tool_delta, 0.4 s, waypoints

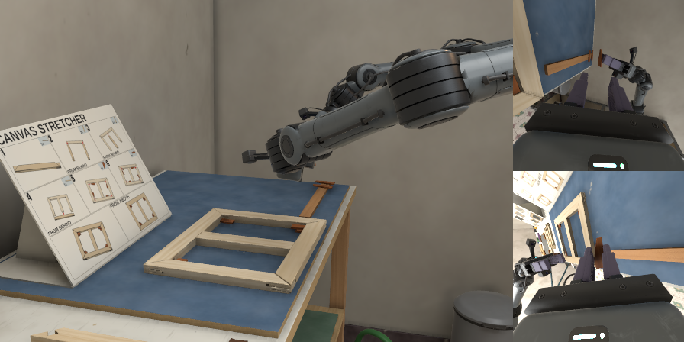R 131 327 1454, -53 66 -53, 20 71 68, 19. L 96 294 1283, 17 29 94, 16 -95 26, 39. Base. Camera 460, 0 24 97, 100 -1 0

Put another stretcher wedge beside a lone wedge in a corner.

R503444532558496521493 L501505526467495488495 B500500500
